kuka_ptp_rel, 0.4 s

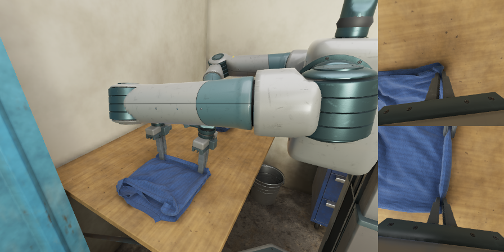R joints 89 11 -116 121 -111 70 114, 432 2 23, 9 0 -100, 0 -100 0, 9. L joints 84 11 -105 75 -87 74 -115, 638 8 23, -8 0 -100, 0 -100 0, 9. Torso joints 725. Base. Camera 112 624 538, 48 -78 -41, -85 -52 -1

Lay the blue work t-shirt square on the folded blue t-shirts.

R: PTP_REL {A1 -0.05, A2 -0.44, A3 0.21, A4 -0.35, A5 0.17, A6 0.19, A7 0.02}
R: GRIP(4.1)
L: PTP_REL {A1 0.03, A2 0.45, A3 -0.03, A4 0.37, A5 -0.06, A6 -0.04, A7 -0.08}
L: GRIP(7.2)
